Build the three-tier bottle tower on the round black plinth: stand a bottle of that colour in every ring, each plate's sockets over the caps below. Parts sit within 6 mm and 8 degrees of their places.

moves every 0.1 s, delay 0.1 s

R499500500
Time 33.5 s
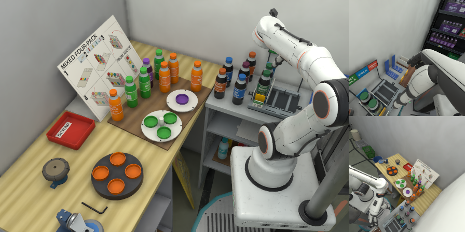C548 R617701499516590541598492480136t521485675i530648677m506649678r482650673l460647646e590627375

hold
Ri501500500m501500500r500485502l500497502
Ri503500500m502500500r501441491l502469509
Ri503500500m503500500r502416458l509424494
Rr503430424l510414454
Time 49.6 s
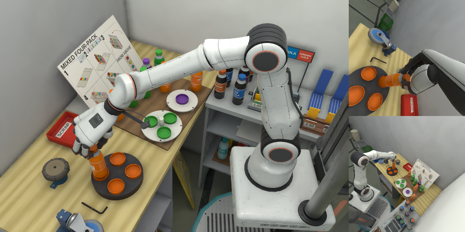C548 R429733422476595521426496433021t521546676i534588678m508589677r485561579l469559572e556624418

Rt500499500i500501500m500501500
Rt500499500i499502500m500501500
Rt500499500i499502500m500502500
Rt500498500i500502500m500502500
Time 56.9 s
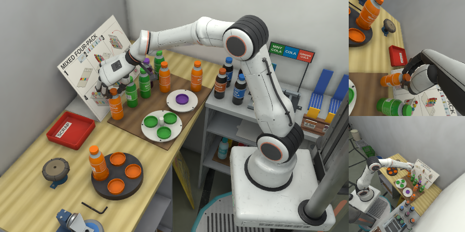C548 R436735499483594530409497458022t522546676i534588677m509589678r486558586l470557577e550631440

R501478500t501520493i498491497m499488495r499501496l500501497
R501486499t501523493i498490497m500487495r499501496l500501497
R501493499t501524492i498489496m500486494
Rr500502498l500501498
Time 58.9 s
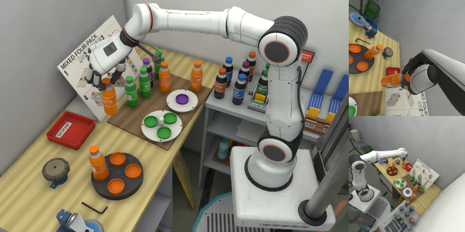C548 R440695463479594528416497445021t522546676i534588678m509589678r486560580l469560572e571620419

R507487447499495499500
R507488446499494499500
R507490447499494500500
R507494447498494500500
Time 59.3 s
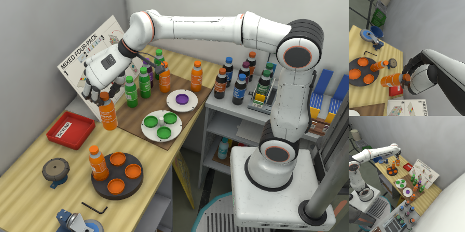C548 R443690440478594526421498439021t522546676i534588678m509589678r486560580l469560572e579619414

R507500447498495499500
R506512449499495499500
R506524456499494500500
R505537466499494500500
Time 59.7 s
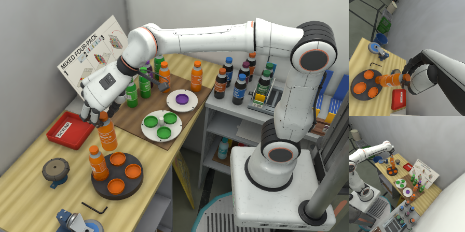C548 R445693417477594524426499433021t522546676i534588678m509589678r486560580l469560572e583619413

R504545475498495500500
R503548486498495500500
R502546494499496500500
R502539499
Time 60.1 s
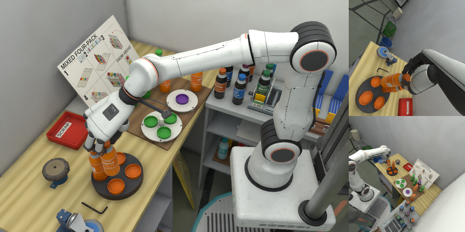C548 R446712407475595521431498428021t522546676i534588678m509589678r486560580l469560572e579619413

R502531500t500524492r499501499
R501521501
R501515501
R501509501
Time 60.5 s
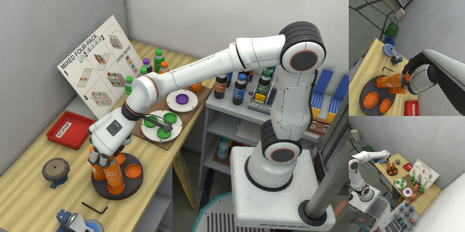C548 R446724407475595521432498427021t521546676i533587678m509589678r485561579l469560572e574619413

R501504501
hold
R501499500500499500500
hold
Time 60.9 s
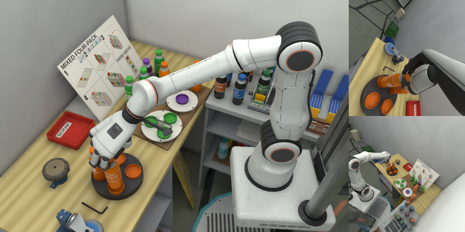C548 R446726407475595520432498427021t521546676i533587678m509589678r485561579l469560572e574620414

hold
R501499501
hold
R501501501499500500500
R501506501498500500500
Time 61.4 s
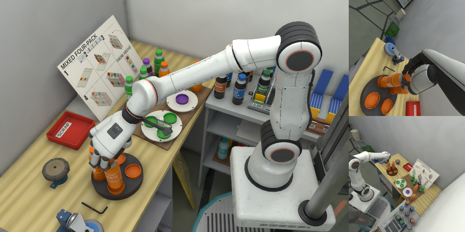C548 R446727407475595520432498426021t521546676i533587678m509589678r485561579l469560572e573620414

R501510501
R501511501499500500500
R501509500
R501508500
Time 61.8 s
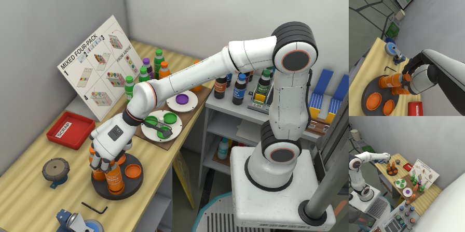C548 R446731407475595518432496427021t521546676i533587678m509589678r485561579l469560572e570620414

R501506500t501512496i499495498m500493497
Rt501500500i500499500m500499500
Rt500499500i500501500m500501500
Rt500499500i500502500m500502500
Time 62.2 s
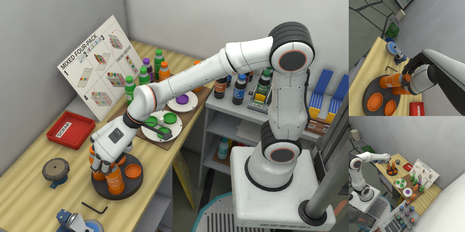C548 R446733407475595518432496427024t521544676i534588678m509590678r485561579l469560572e570620414

Rt500499500i500503500m500503500
Rt500498500i500503500m500503500
Rt500494500i500506500m500506500r500498505l501498505
R501499501t501494500i500506500m500504500
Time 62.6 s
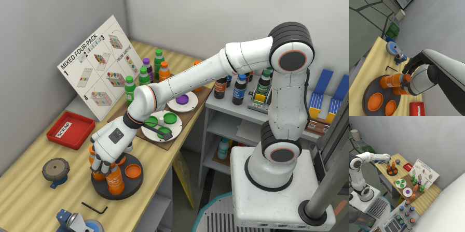C548 R446734407475595518432496427031t520541676i534592678m509594678r485560580l469559573e570620414

Rr501498510l500497508
Rr501498507l500499505
Rr500500505l500500504
Rr500500503l501500502
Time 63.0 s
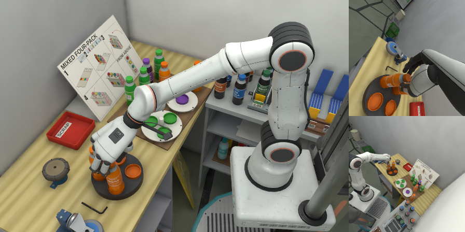C548 R446733407475595518432496427039t521537676i534596678m509597678r486558590l469557581e570620414

Rr500500503l501500502
Rl501500502
Rr500499502l501500502
hold
Rl500499501
R500500501l500499501
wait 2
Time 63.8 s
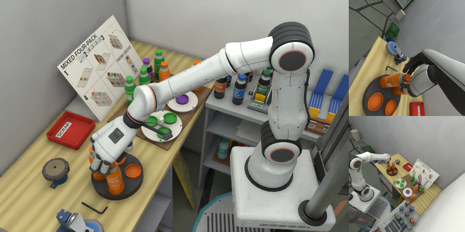C548 R446734407475595518432496426039t521537676i534596678m509597678r486557594l470556584e569620414

hold
R501492500t500496501i500504501m500504500
R501484501t500494501i500506501m500506500
R501472502t500495500i500505500m500505500
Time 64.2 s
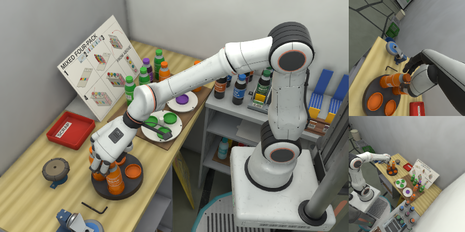C548 R446730407475595518432496426045t521533677i534600678m509600678r486557594l470555584e571620414

R502464505
R505457515500502500500
R509458527500504500500
R513470540500506500500
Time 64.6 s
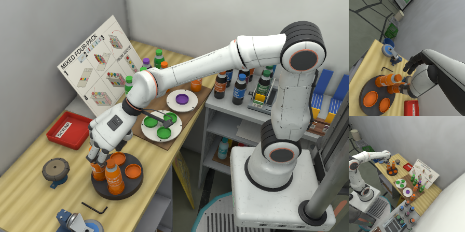C548 R448716412475595519431496428050t521531676i534602678m509602678r486557594l470555584e580619413

R515484549500508500500
R516495553500509499500
R517501555501509499500
R517504555501509499500
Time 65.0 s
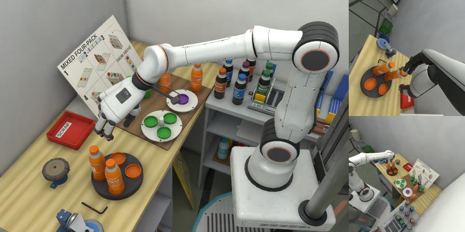C548 R454709432477595521423495436050t521531676i534602678m509602678r486557594l470555584e585619412

R517503554502509499500
R517503555502509499500
R517503554502509500500
R517503554501509500500
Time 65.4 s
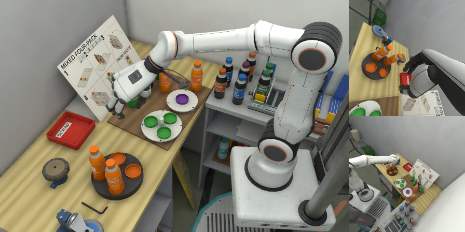C548 R461711456480595524416496446050t521531676i534602678m509602678r486557594l470555584e584619413

R517503555501509499500
R517503554502509499500
R517503554502509499500
R517503554502509500500
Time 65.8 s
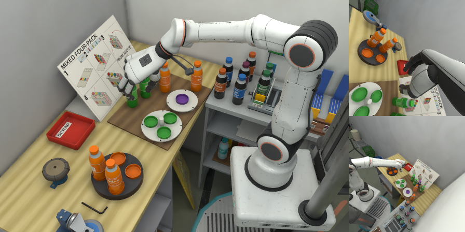C548 R469712479483595527410496458050t521531676i534602678m509602678r486557594l470555584e580619416

R516503554502509500500
R516503555502509500500
R516503554501509499500
R517503553501509499500
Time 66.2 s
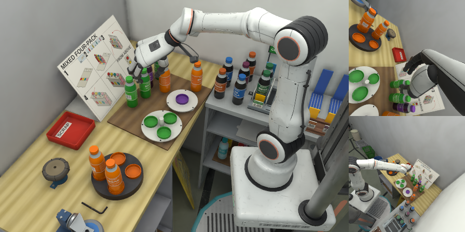C548 R476713503487595530405496469050t521531676i534602678m509602678r486557594l470555584e575620424

R517503553502509500500
R517503554502509500500
R516503553502508500500
R515507550502507500500
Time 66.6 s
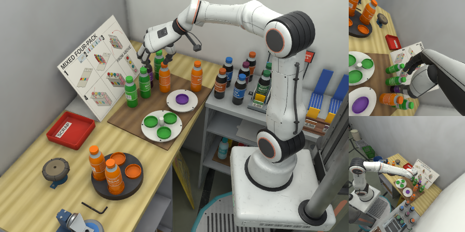C548 R483714526491594531402496482050t521531676i534602678m509602678r486557594l470555584e571623435

R514512545502506500500
R511517535502505500500
R508519523
R504518511
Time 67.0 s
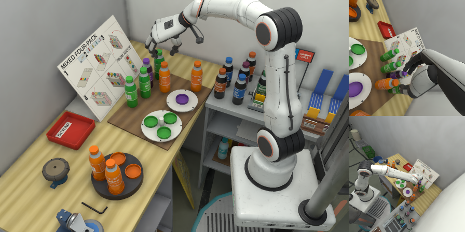C548 R488720544493594533401497490050t521531676i534602678m509602678r486557594l470555584e569626445

R502515504
R500510500
R500506499
hold
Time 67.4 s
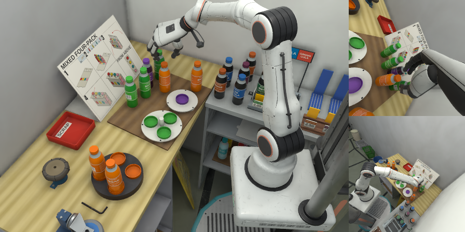C548 R489726546493594534401497490050t521531676i534602678m509602678r486557594l470555584e568627447

hold
hold
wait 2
R500499498
hold
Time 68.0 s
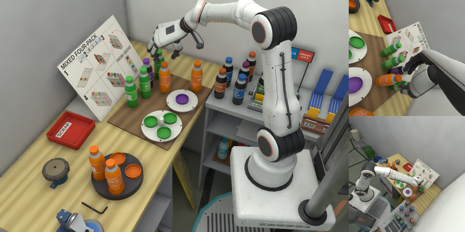C548 R489726546493594534401497490050t521531676i534602678m509602678r486557594l470555584e568627447

hold
hold
R501503498t500501500
R500508498t501508499i500497500m500496499r500500499l500500499
R500515498t500503500i500498500m500497500r499500500l501500500
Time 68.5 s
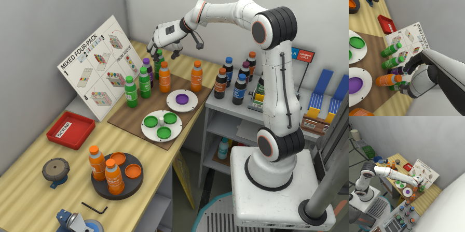C548 R489727546493594534401497490050t521531676i534602678m509602678r486557594l470555584e568627447

R500519499t500504500m500498500
R500517499t501512498i499494499m500494499r500501497l501501498
R500514499t500501500i500499500m500499500r500501500l500500501
R501511498t500507499i500495500m500495499r500501498l500500498
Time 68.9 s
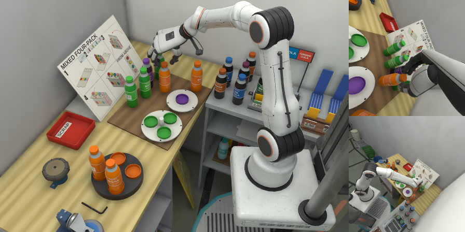C548 R489735546493594534401497490034t522542675i533597677m509597677r486557592l470556583e566629449

R501508499t499492502i501502501m500502501r500500502l500499502
R501503499
R500500499
Ri500501500
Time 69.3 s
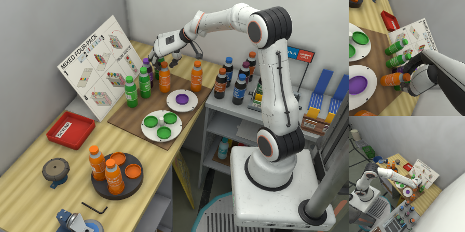C548 R489738546493594534401497490041t521536677i534598678m509598678r486557594l470555585e566629450

Rt500505500i500496500m500497500
Rt500511500i500490500m500491500
Rt500514500i500487500m500488500
Rt500512500i500487500m500492500
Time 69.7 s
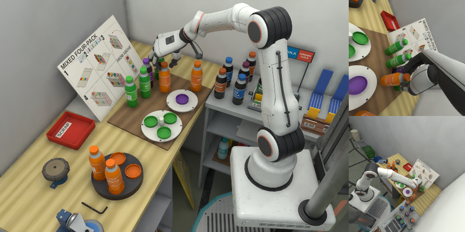C548 R489738546493594534401497490025t521544677i534590678m509591679r486557594l470555585e566629450

Rt501504498i499499499m500499498r500500499l500501499
Rt502513494i498498497m499496496r500500496l501501496
Rt503522491i498494496m499491495
Rt502517494m499492496r500500496l501501496
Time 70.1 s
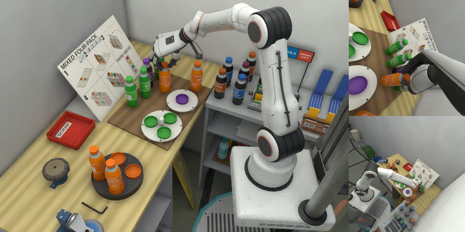C548 R489739546493594534401497490022t522547675i534590678m508591677r486557591l470556582e566629450

R501497499i499490498m500490497r500500496l501501496
R501492499t501516496r500500496
R500486499r500501496l500501497
R500479499r500501496l500501497
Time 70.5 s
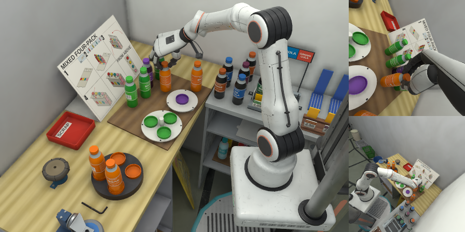C548 R489736546493594534401497490022t522546676i534588678m509590678r486557586l470557578e566629449

R500475498t501519494r500501496l500501497
R501478498t501521493i498490497m500489496r499501496l500501497
R500485499t501524492i498489496m499488495l500501497
R500493500r499502498
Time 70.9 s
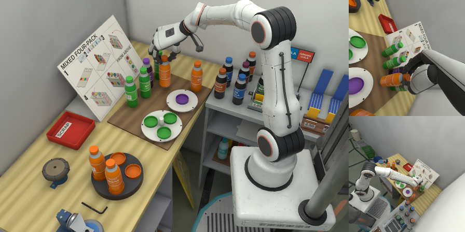C548 R489728546493594534401497490022t521546676i534588678m509590678r486559581l469559574e568627447

R500497499t502525492i498487496m499486495r500502498
hold
hold
R500492497
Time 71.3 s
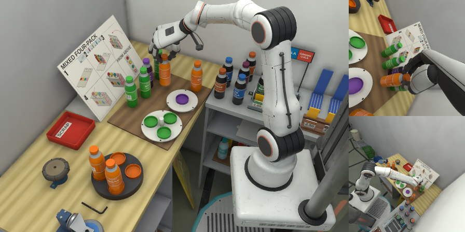C548 R489728546493594534401497490021t521546676i534587678m508590678r486560580l469559572e568627447

R499486493
R494481484500499500500
R490480473500497500500
R485482462500494500500
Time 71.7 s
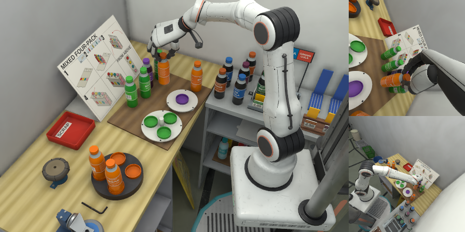C548 R486721539493594534401497488021t521546676i534587678m508590678r486560580l469559572e569625441

R482486454500490500500
R480491450499488500500
R481493450499487500500
R480495449499487500500
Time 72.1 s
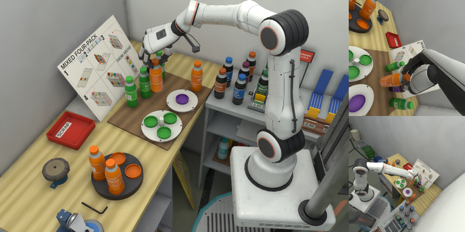C548 R477717519488594532404497472021t521546676i534587678m508590678r486560580l469559572e571622432

R481497450499487500500
R481498450499487500500
R480497449498487500500
R480497451499487500500
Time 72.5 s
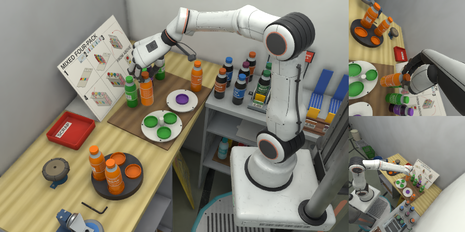C548 R468717497482594529411498454021t521546676i534587678m508590678r486560580l469559572e572621426

R480498450499487500500
R481497450498487500500
R481497451498487500500
R480498450499487501500
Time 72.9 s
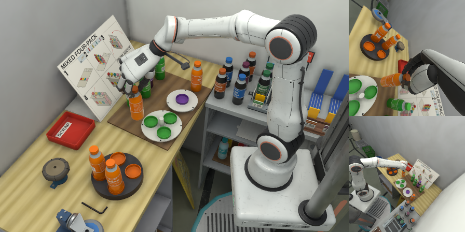C548 R460716475478594525422498438021t521546676i534587678m508590678r486560580l469559572e572620423

R480498451499487501500
R480499451498487500500
R480502452498488500500
R482505455499489501500
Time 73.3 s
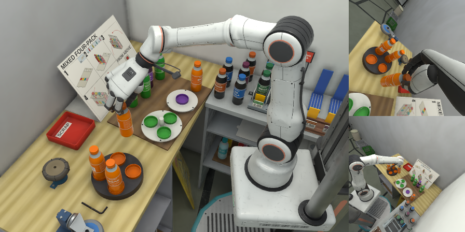C548 R450717454474595520434498425021t521546676i534587678m508590678r486560580l469559572e569621421

R484508459499491501500
R488511468499494501500
R491514478
R496514488
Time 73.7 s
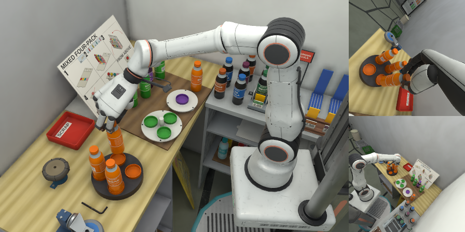C548 R444722439472594517442498419021t521546676i534587678m508590678r486560580l469559572e565621421

R499512496
R501508500
R501505500
hold
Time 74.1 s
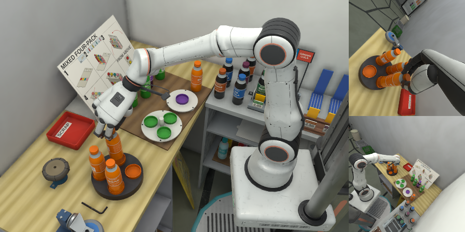C548 R444727438472594517442497419021t521546676i534587678m508590678r486560580l469559572e563622421

hold
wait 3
R501498501
R502498501
R502498501
